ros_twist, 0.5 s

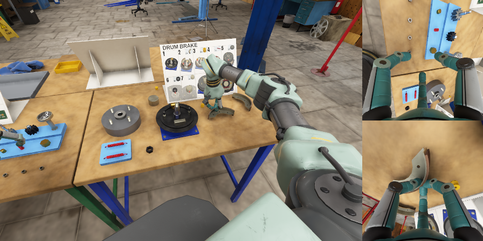R 551 -521 32, -8 -19 -98, 100 -5 -7, 1, tips 0 -11 146, 5 5 144, -5 5 144. L 636 269 164, 42 4 -91, 85 33 40, 56, tips 0 36 147, 31 -18 146, -31 -18 147. Base. Head -31 45. Camera 97 -43 575, 61 -37 -71, -52 -86 0

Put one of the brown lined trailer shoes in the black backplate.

right_twist: {linear: {x: 0.000, y: 0.003, z: 0.045}, angular: {x: 0.00, y: 0.00, z: 0.03}}
right_gripper: {position: 0.015}
right_thumb: {thumb_x: 0.000, thumb_y: 0.000, thumb_z: 0.000}
right_index: {index_x: 0.000, index_y: 0.000, index_z: 0.000}
right_middle: {middle_x: 0.000, middle_y: 0.000, middle_z: 0.000}
left_twist: {linear: {x: 0.000, y: 0.000, z: 0.000}, angular: {x: 0.00, y: 0.00, z: 0.00}}
left_gripper: {position: 0.056}
left_thumb: {thumb_x: 0.000, thumb_y: 0.000, thumb_z: 0.000}
left_index: {index_x: 0.000, index_y: 0.000, index_z: 0.000}
left_middle: {middle_x: 0.000, middle_y: 0.000, middle_z: 0.000}
cmd_vel: {linear: {x: 0.000, y: 0.000}, angular: {z: 0.000}}
head: {pan: 0.00, tilt: 0.00}
